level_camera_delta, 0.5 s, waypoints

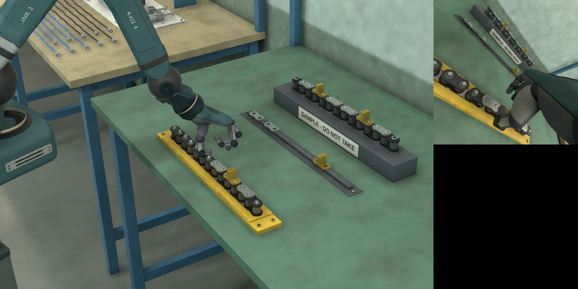R -35 865 1453, 5 99 -12, 93 0 36, 20, tips 16 22 107, 17 71 108, 6 44 74. Base. Camera 950, -2 50 87, 100 5 0

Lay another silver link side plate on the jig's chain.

R500494500502503501502t501497505i500505506m500500500 B500500500
